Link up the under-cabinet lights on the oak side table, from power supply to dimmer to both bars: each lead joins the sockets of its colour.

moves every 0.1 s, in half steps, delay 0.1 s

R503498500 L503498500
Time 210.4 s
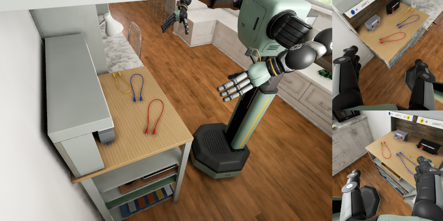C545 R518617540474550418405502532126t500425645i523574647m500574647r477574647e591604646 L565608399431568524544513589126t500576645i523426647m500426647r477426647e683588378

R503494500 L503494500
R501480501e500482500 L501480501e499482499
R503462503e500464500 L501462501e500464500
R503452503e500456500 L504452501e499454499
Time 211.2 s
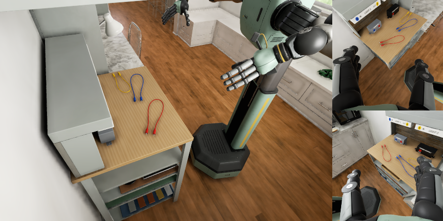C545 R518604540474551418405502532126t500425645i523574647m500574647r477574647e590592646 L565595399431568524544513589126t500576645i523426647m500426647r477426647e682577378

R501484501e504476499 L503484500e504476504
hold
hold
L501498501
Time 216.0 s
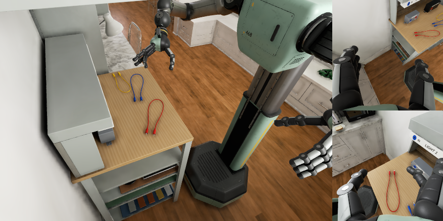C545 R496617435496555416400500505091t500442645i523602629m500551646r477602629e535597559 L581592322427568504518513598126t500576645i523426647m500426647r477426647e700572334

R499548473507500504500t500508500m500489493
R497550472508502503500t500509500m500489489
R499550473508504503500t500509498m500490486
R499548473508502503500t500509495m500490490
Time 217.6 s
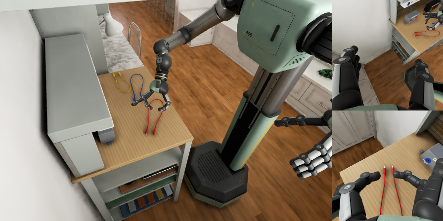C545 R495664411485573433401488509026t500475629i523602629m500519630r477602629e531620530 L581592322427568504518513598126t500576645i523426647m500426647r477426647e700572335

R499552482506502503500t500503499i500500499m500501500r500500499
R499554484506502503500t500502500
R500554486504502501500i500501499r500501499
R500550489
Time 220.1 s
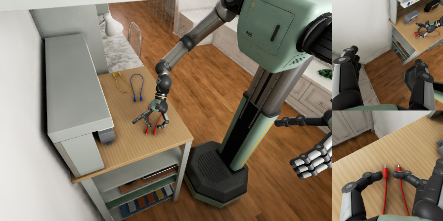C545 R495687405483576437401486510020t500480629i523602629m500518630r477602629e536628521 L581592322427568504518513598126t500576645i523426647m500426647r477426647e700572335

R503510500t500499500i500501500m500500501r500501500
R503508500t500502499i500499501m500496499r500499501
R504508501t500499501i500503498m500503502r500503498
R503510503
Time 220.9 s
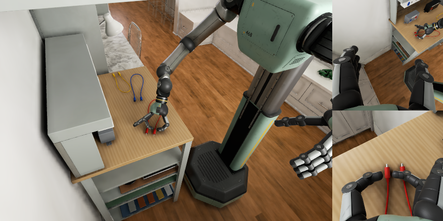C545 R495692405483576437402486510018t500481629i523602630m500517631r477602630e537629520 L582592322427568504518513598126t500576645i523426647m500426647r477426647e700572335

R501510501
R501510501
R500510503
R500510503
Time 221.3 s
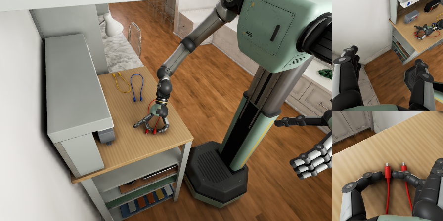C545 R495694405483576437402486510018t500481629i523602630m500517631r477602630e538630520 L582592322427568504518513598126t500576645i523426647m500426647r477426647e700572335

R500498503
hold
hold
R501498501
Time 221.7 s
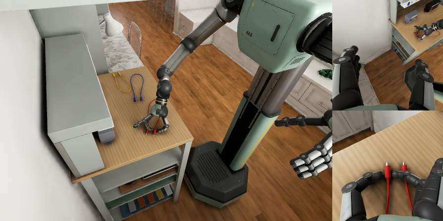C545 R495695405483576437402486510018t500481628i523602630m500517631r477602630e538630520 L581592322427568504518513598126t500576645i523426647m500426647r477426647e700572334

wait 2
Rt500502501m500499500
Rt500505500m500495500
Rt500505500
Rt500505500m500495500
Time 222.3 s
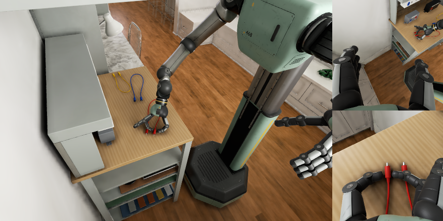C545 R495695405483576437402486510016t500482629i523602630m500516631r477602630e538630520 L582592322427568504518513598126t500576645i523426647m500426647r477426647e700572335

Rm500495500
R501498501t500503500m500495500
Rt500500499m500496498
Rt500507495i500498502m500487492r500498502
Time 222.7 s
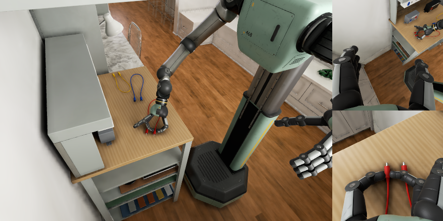C545 R495694405483576437402486510007t500486629i523602630m500511631r477602630e538630520 L581592322427568504518513598126t500576645i523426647m500426647r477426647e700572335

Rt500513491i500495504m500479484r500495504
Rt500516489i500492507m500476481r500492507
Rt500513491m500479485
Rt500511493i500494505m500482489r500494505
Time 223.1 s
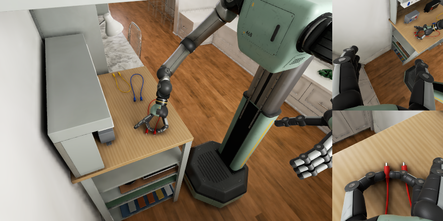C545 R495695405483576437402486510006t500486629i523598633m500511631r477598633e538630520 L581592321427568504518513598126t500576645i523426647m500426647r477426647e700572335

Rt500509494i500493505m500485491r500493505
Rt500510494m500484490
Rt500512492m500481487
Rt500513492i500507495m500480486r500505496
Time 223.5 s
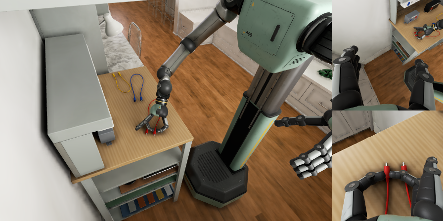C545 R495694405482576437402485510006t500486629i523589640m500511631r477591638e538630520 L582592322427568504518513598126t500576645i523426647m500426647r477426647e700572335

Ri500507495r500513490
Ri500507495
Ri500507494r500512489
Ri500509492r500505495
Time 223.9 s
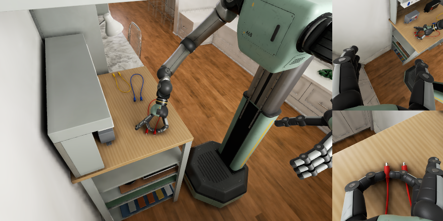C545 R495694405482576438402485510006t500487629i523593637m500511631r477598633e538630520 L582592321427568504518513598126t500576645i523426647m500426647r477426647e700572335

Ri500509492r500501499
hold
hold
hold
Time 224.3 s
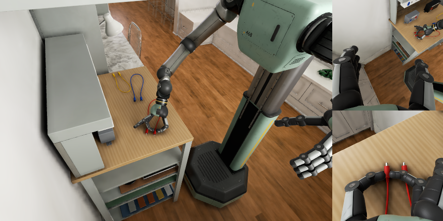C545 R495694405483576437402486510006t500487629i523602629m500511631r477599632e538630520 L582592322427568504518513598126t500576645i523426647m500426647r477426647e700572335

hold
R499478504500502500500
R497456506500506500500
R487440513500514503500
R477432520500524503500
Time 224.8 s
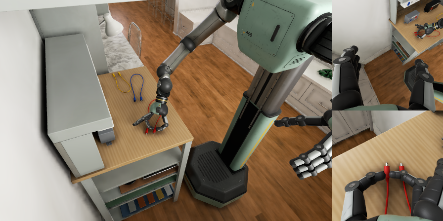C545 R495690405481576438402486512006t500487629i523603628m500511631r477599632e538629521 L581592321427568504518513598126t500576645i523426647m500426647r477426647e700572335

R464436529500534503500
R452446536501540504500
R444462540503544506500e500496508
R440478542503546506500e499498504
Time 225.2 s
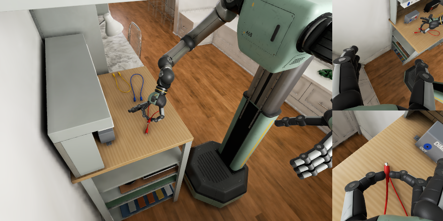C545 R487677411465576445408483535006t500487629i523603628m500511631r477599632e538628524 L582592322427568504518513598126t500576645i523426647m500426647r477426647e700572335

R439490543503546506500
R439502543503546506500
R439512540503544506500
R437522536504544504500
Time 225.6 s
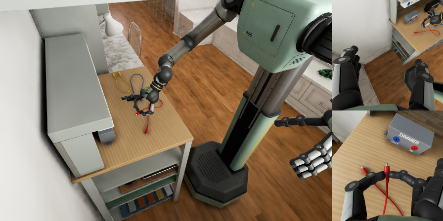C545 R473675420446575462426478563006t500487629i523603628m500511631r477599632e538628524 L581592322427568504518513598126t500576645i523426647m500426647r477426647e700572335

R433532529504542504500
R430540520504540504500e467486454
R435540511503532503500e465486447
R443536499503522503500
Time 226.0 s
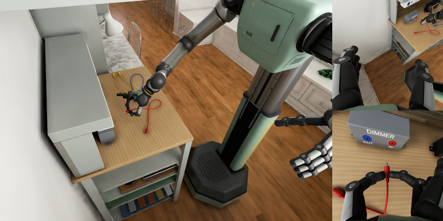C545 R457682426435574484450474583006t500487629i523603628m500511631r477599632e533627517 L582592322427568504518513598126t500576645i523426647m500426647r477426647e700572335

R459528495501512501500
R475516494
R487508498
R496502501
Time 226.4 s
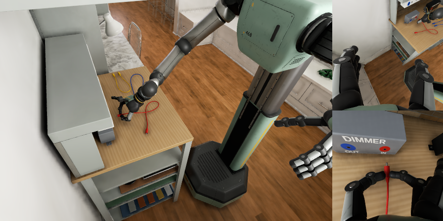C545 R448688425433574492459473587006t500487629i523603628m500511631r477599632e530626507 L581592321427568504518513598126t500576645i523426647m500426647r477426647e700572335

hold
hold
hold
R494498497
R490496493
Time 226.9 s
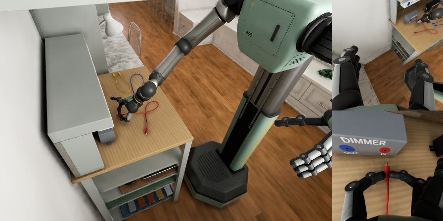C545 R447689425433574492459473587006t500487629i523603628m500511631r477599632e530626507 L581592322427568504518513598126t500576645i523426647m500426647r477426647e700572335

R486496491
R487496493
R489496494
R490496496
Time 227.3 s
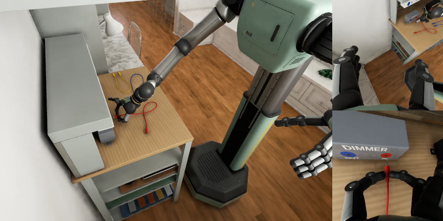C545 R444688423433574492459473587006t500487629i523603628m500511631r477599632e529625503 L581592321427568504518513598126t500576645i523426647m500426647r477426647e700572335

R490498498
R492498497
R492498497
R493498499
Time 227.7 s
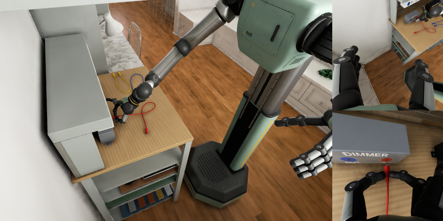C545 R442688422433574492459473587006t500487629i523603628m500511631r477599632e528625501 L581592322427568504518513598126t500576645i523426647m500426647r477426647e700572335

R494498500
R494498500
R494498500
R493498499
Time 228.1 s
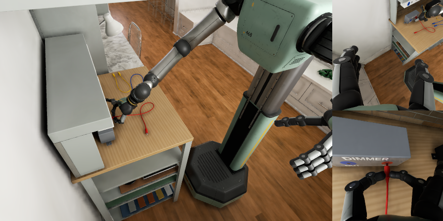C545 R440688421433574492459473587006t500487629i523603628m500511631r477599632e527624499 L581592322427568504518513598126t500576645i523426647m500426647r477426647e700572335

R493498499
R493498499
R493498499
hold
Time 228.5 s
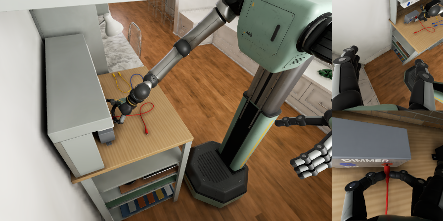C545 R439688421433574492459472587006t500487629i523603628m500511631r477599632e527624498 L582592322427568504518513598126t500576645i523426647m500426647r477426647e700572335

hold
R497498500t500507496m500489494r500501500
R499498501t500501500m500499500
R501498501t500499500m500501500
R504500501r500499501
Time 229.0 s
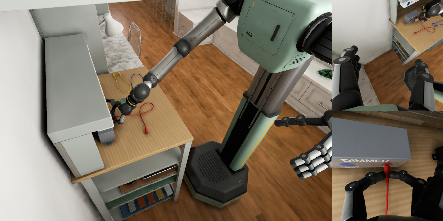C545 R439688421433574492459473587006t500486629i523603628m500511631r477599632e527624498 L582592322427568504518513598126t500576645i523426647m500426647r477426647e700572334

R511500506500502500500t500498500m500501500r500501500
R517500509500504500500t500498500m500501500
R518502510500506500500t500495500m500505500
R515504510500506500500t500495500m500507500r500501499
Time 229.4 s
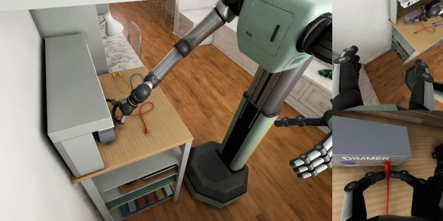C545 R441688421433574493460473588009t500485629i523603628m500512631r477600632e528625499 L581592321427568504518513598126t500576645i523426647m500426647r477426647e700572335

R511504509500504500500i500499501m500505500r500503497
R506504506500504500500t500498500m500502500
Rr500504496
hold
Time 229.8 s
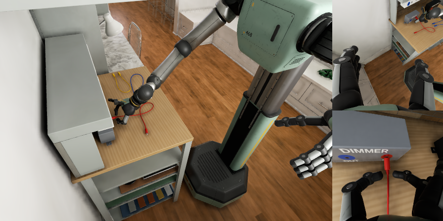C545 R443690422433574495464473589019t500481629i523603629m500518631r477598633e529626500 L582592322427568504518513598126t500576645i523426647m500426647r477426647e700572335

Rr500503498
hold
Rr500504496
hold
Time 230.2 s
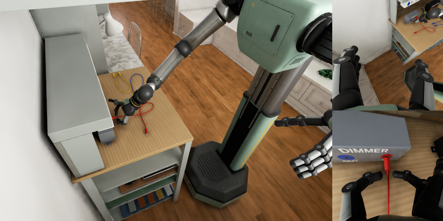C545 R443690422433574496464472589020t500480629i523602629m500518631r477600632e529626500 L581592322427568504518513598126t500576645i523426647m500426647r477426647e700572335

Rt500502500m500498500r500502498
Rt500505500m500494500
R501496504
Rt500504500m500494500
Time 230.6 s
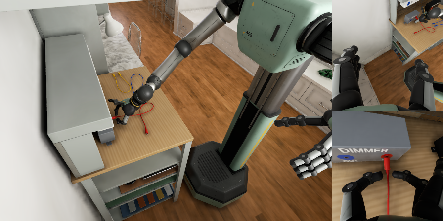C545 R443690422433574496464472589016t500482629i523602629m500516631r477602629e529626500 L581592322427568504518513598126t500576645i523426647m500426647r477426647e700572335

Rt500504500m500494500
Rm500494500
Rt500504500m500494500
Rt500504499m500499499
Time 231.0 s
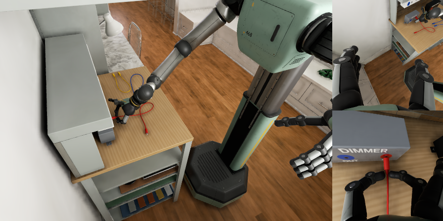C545 R443689423433574496464472589005t500486629i523602629m500509631r477603629e529626500 L582592322427568504518513598126t500576645i523426647m500426647r477426647e700572335

Rt500505499
Rt500503497i500499501m500493496r500499501
R501498501t500509493i500495504m500481488r500495504
Rt500515488i500494505m500472478r500494505
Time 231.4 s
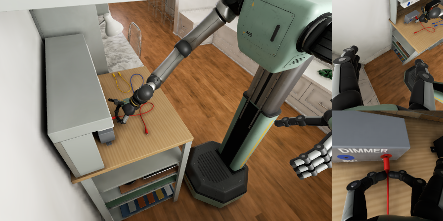C545 R443690423433574496464472589001t500489629i523602629m500509631r477602629e529626500 L581592321427568504518513598126t500576645i523426647m500426647r477426647e700572335

Rt500518486i500494505m500471475r500494505
R500498500t500515489i500494505m500474480r500494505
R497498500t500513491i500494505m500478484r500494505
R494496500t500510493i500493505m500482488r500493505e492494497
